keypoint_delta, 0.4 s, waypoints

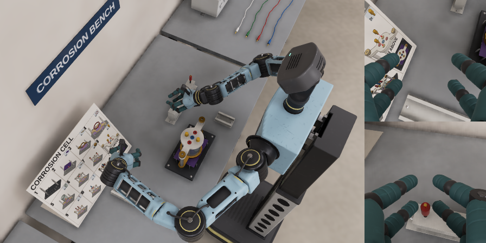R -12 1343 878, -80 56 21, 25 0 97, 17, tips 19 -16 131, 19 16 131, -19 17 131, -19 -17 131. L -183 1258 574, 8 74 66, 99 0 -13, 59, tips 19 38 131, 19 -38 131, -19 -38 131, -19 37 131. Base. Camera 2329, 2 87 50, 100 -3 0

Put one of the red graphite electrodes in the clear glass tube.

R501506500503500514496500485t500508500i500492500m500494500r500505501 L500500500505500499496500500t500500500i500500500m500499500r500500500 B500500500
